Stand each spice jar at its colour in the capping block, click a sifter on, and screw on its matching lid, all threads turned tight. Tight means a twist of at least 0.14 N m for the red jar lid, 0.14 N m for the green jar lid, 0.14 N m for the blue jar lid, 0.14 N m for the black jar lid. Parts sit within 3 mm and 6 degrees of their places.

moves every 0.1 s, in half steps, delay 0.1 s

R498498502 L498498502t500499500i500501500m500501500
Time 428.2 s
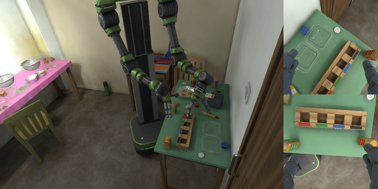C537 R527717483518598495480499402126t500425646i512574647m488574647e463657540 L571712461506592462402498481126t500575645i512426647m488426647e555664567

R486494492498504498500 Lt500491500i500509500m500509500
R467490479494508496500 Lt500488500i500512500m500512500
R439482460490514494500 Lt500489500i500511500m500511500
R414472446486520490500 Lt500489500i500511500m500511500
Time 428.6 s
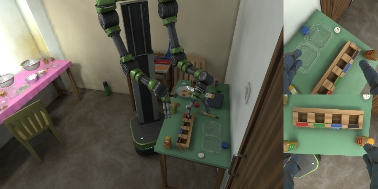C537 R522715480520598491476496403126t500425646i512574647m488574647e460658540 L571712461506592462402498481110t500564646i512437647m488437647e555664567

R394464439482526491500 Lt500489500i500511500m500511500
R382460441480528489500 Lt500489500i500511500m500511500
R378456447478528491500 Lt500489500i500511500m500511500
R377454455478528491500 Lt500489500i500511500m500511500
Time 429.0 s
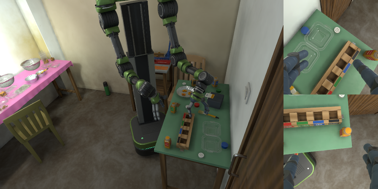C537 R506710470523595479463489408126t500425646i512574647m488574647e452662543 L571712460506592462402498481088t500553646i512448647m488448647e555664567

R375452466478530493500 L498486496498492496500t500489500i500511500m500511500
R373450474478530495500 L498468484496482490500t500489500i500511500m500511500
R373446482478530497500 L493442472492468484500t500496500i500503500m500503500
R372444492478528497500 L489422462485458478500t500483497i500513498m500513498
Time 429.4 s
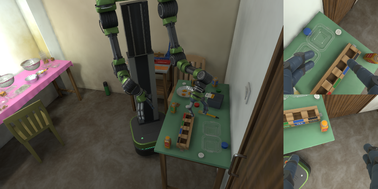C537 R485701463523590463447480418126t500425646i512574647m488574647e442667550 L571709459511591461403501475063t500541646i512460647m488460647e554664567

R372442500476528497500 L483408456479450479500t500497499i500502499m500502499
R374440510476528497500 L479402455475448479500t500482496i500514498m500514498
R378436517476528499500 L475400455471448481500t500504501i500499501m500499501
R381434525478530501500 L473400457467450483500
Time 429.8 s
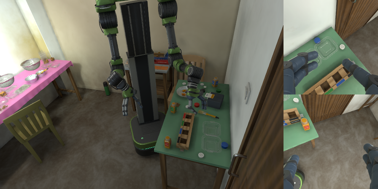C537 R463691462517583448434471431126t500425646i512574647m488574647e435670559 L569694451534584458415508448043t500529644i512469646m488469646e549665567

R387434533478528501500 L471400459464452485500
R393434539478528503500 L467400461462454489500
R409440541480524503500 L469412467466460491500
R429450536484520502500 L471428477470468495500
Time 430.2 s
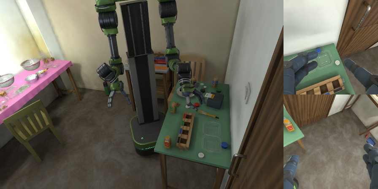C537 R443680467507575435423462448126t500425646i512574647m488574647e431672568 L564677443553571455434501425053t500536645i512466647m488466647e543664565

R455468525490514502500 L482452487478478497500
R478484515 L490474494
L498490498
hold
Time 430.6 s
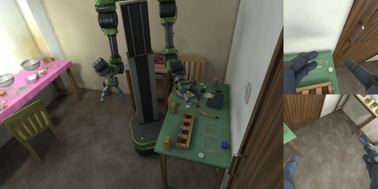C537 R435674471502572430420459456126t500425646i512574647m488574647e431673574 L561669441561565454444493417053t500536645i512466647m488466647e539663562

hold
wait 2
R500498504
R500496504 L502498506
hold
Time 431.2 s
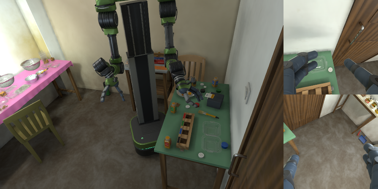C537 R435674471501572430420459456126t500425646i512574647m488574647e431673574 L561669440561565454444493417053t500536645i512466647m488466647e539663562

R500498504 L502498506
hold
hold
hold
L500500504
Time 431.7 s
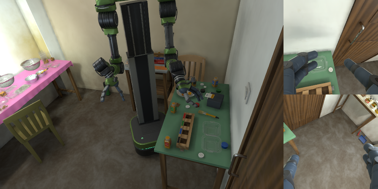C537 R435674471501572430420459456126t500425646i512574647m488574647e431673574 L561669441561565454444493417053t500536645i512466647m488466647e539663563

R500506502e500506498 L500506502e500506496
R500518502e500520498 L502518502e500518496
R500534502e500536498 L502534502e500534496
R502548502e500546500 L502548502e500546498
R502560502e500552506 L500560502e500552500
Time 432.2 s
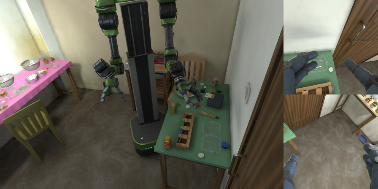C537 R435677471501572430420459456126t500425646i512574647m488574647e431676574 L561672441561565454444493417053t500536645i512466647m488466647e539666563

R502558502e500552504 L500560502e500552500
R500554504e500552502 L500554504e500550498
R500548504e500552498 L500550504e500550498
R500550504e500552498 L500548504e500550496
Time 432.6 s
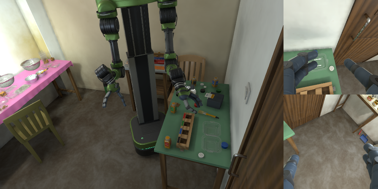C537 R435687471501572430420459456126t500425646i512574647m488574647e431685575 L561682441561565454444493417053t500536645i512466647m488466647e539675563

R500550502e500552498 L500550502e500550496
R500550502e500552498 L500548502e500550496
R500550502e500552498 L500550502e500550496
R500550502e500552498 L500550502e500550498
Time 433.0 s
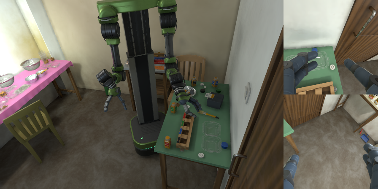C537 R435696471501572430420459456126t500425646i512574647m488574647e431694575 L561691441561565454444493417053t500536645i512466647m488466647e539684563

R500548502e500552496 L502550502e500550496
R500550502e500552498 L502550504e500550496
R500546502e500552496 L502546504e500550496
R502536502e498550490 L500536502e500548494
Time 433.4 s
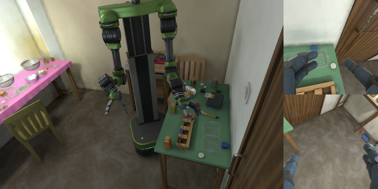C537 R435705471501572430420459456126t500425646i512574647m488574647e431703575 L561700441561565454444493417053t500536645i512466647m488466647e540693563

R502520502e498534490 L500522502e500532492
hold
hold
hold
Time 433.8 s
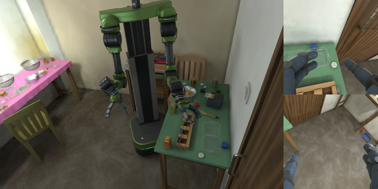C537 R435710471501572430420459456126t500425646i512574647m488574647e431709574 L561705441561565454444493417053t500536645i512466647m488466647e539700563

L484512510500516498500
L468526517500532498500
L455540523500548496500
L449546525500556496500
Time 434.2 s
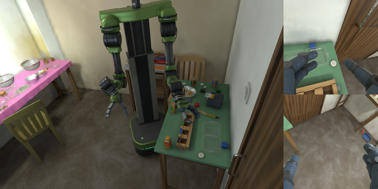C537 R435710471501572430420459456126t500425646i512574647m488574647e431709574 L559707442557564449438494422053t500536645i512466647m488466647e540701565

L445550528498560496500
L443550526498560498500
L445550526498560498500
L443550524498562498500
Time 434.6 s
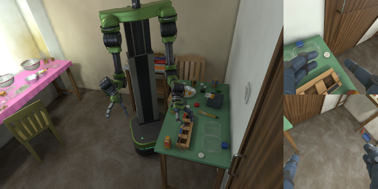C537 R435710471501572430420459456126t500425646i512574647m488574647e431709574 L549715446539563433415495447053t500536645i512466647m488466647e541705576

L443550526498562496500
L443550526498562496500
L443548524498562496500
L443548524498562498500
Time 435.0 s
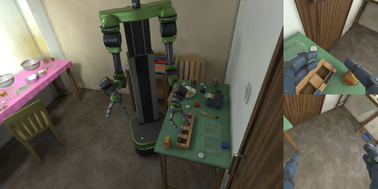C537 R435710471501572430420459456126t500425646i512574647m488574647e431709574 L539724449513562423402497481053t500536645i512466647m488466647e542706581

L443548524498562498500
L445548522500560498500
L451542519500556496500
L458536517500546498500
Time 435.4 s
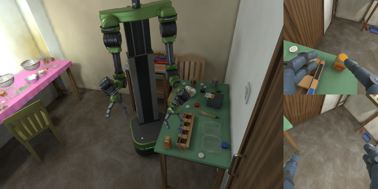C537 R435710471501572430420459456126t500425646i512574647m488574647e431709574 L528733453486561422401499517053t500536645i512466647m488466647e544706579

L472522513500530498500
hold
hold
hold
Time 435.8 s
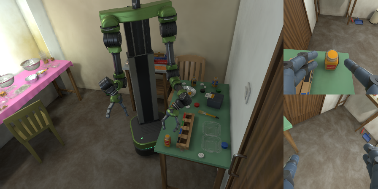C537 R435710471501572430420459456126t500425646i512574647m488574647e431709574 L522737455470561427407500538053t500536645i512466647m488466647e544705575

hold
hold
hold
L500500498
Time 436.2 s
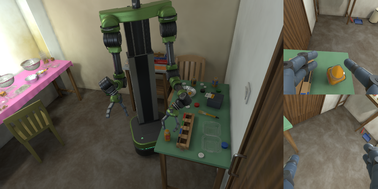C537 R435710471501572430420459456126t500425646i512574647m488574647e431709574 L522737455470561427407500538053t500536645i512466647m488466647e544705575

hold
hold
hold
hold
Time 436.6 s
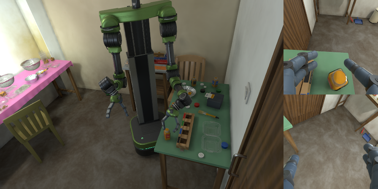C537 R435710471501572430420459456126t500425646i512574647m488574647e431709574 L522738455470561427407500538053t500536645i512466647m488466647e544704575

L495500520496486500500
L489504538492472502500
L482506557488460502500
L482504563486456502500
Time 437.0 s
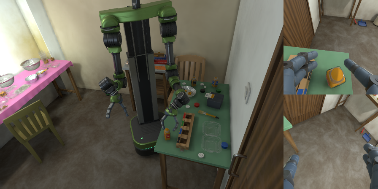C537 R435710471501572430420459456126t500425646i512574647m488574647e431709574 L520738459480559422403500525053t500536645i512466647m488466647e542707585

L482504563484456502500
L484508558486456502500
L485522542488464502500
L489538520490474502500
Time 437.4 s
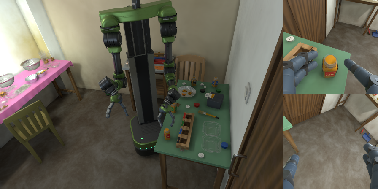C537 R435710471501572430420459456126t500425646i512574647m488574647e431709574 L518740469500552415400501500053t500536645i512466647m488466647e540710602

L496552490494486502500
L499560470
L503558462
L503550468
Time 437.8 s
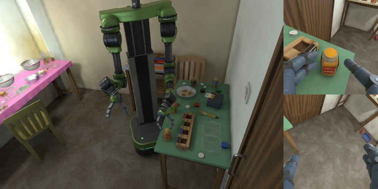C537 R435710471501572430420459456126t500425646i512574647m488574647e431709574 L517750465505550414400500494053t500536645i512466647m488466647e540710600

L501530480
L502514492
hold
hold
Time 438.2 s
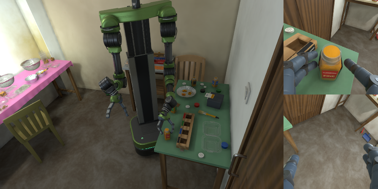C537 R435710471501572430420459456126t500425646i512574647m488574647e431709574 L518754462505550414400500494053t500536645i512466647m488466647e540709596

hold
Lt500496500i500504500m500504500
Lt500495500i500505500m500505500
Lt500495500i500505500m500505500
Lt500495500i500505500m500505500
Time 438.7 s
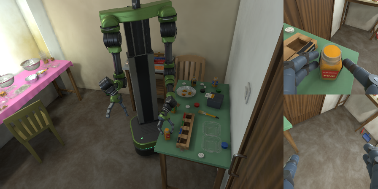C537 R435710471501572430420459456126t500425646i512574647m488574647e431709574 L518754462505550414400500494047t500533646i512469647m488469647e540709596

Lt500495500i500505500m500505500
Lt500495500i500506500m500506500
Lt500499500i500501500m500501500
Lt500489497i500508498m500508498
Lt500479493i500516495m500516495
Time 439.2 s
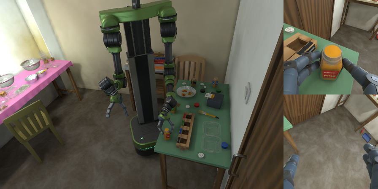C537 R435710471501572430420459456126t500425646i512574647m488574647e431709574 L518754462505550414400500494040t500529646i512472647m488472647e540709596

Lt500473489i500521493m500521493
L500494502i500521493
L500476502500502500500t500474490i500522493m500522493
L504452506500506500500
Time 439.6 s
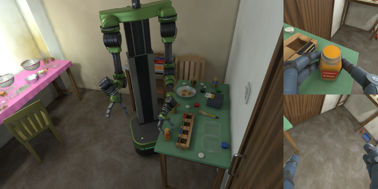C537 R435710471501572430420459456126t500425646i512574647m488574647e431709574 L518753462505550414400499494037t500527644i512473647m488473647e540709596

L525434521498512500500
L549430543498516500500
L576444564498520500500
L590464577500520500500
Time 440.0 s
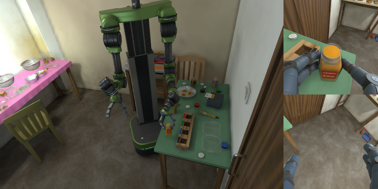C537 R435710471501572430420459456126t500425646i512574647m488574647e431709574 L522743466499550413400500501037t500527644i512473647m488473647e540710600

L598478583500522500500
L602484585500520500500
L603484587500520500500
L603484587500520500500
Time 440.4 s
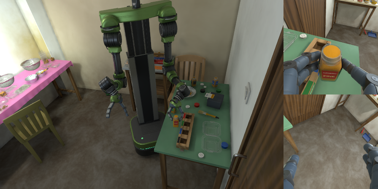C537 R435710471501572430420459456126t500425646i512574647m488574647e431709574 L539739481488550414401499514037t500526644i512473647m488473647e540710608

L603484587500520500500
L603486587500520498500
L598492583500520498500
L592500577500520500500
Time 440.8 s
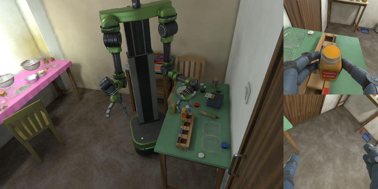C537 R435710471501572430420459456126t500425646i512574647m488574647e431709574 L556737496477550416403500526037t500526644i512473647m488473647e538710610

L568518556500516500500
L541532533500512500500
L516530516
L506516506
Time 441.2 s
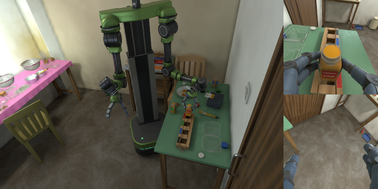C537 R435710471501572430420459456126t500425646i512574647m488574647e431709574 L567741505469550419406499535037t500526644i512473647m488473647e540710606

hold
hold
hold
L498510502
L496520500
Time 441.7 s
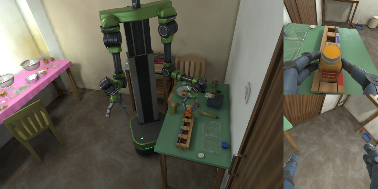C537 R435710471501572430420459456126t500425646i512574647m488574647e431709574 L567742505469550419406500535037t500526644i512473647m488473647e541710606

L496532500
L498536500
L500540502
L500540502
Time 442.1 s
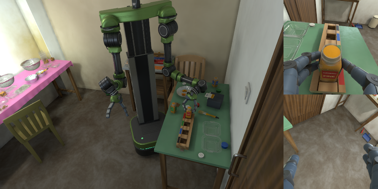C537 R435710471501572430420459456126t500425646i512574647m488574647e431709574 L567746505469550419406500535037t500526644i512473647m488473647e541710606

L500528504
hold
hold
hold
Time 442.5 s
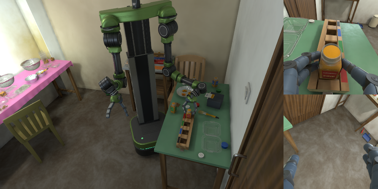C537 R435710471501572430420459456126t500425646i512574647m488574647e431709574 L567752505469550419406500535037t500527644i512473647m488473647e541710605

Lt500487497i500512497m500512497
L500498502t500501500i500501500m500501500
Lt500501500i500499500m500499500
Lt500502500i500497500m500497500
Lt500502500i500496500m500496500
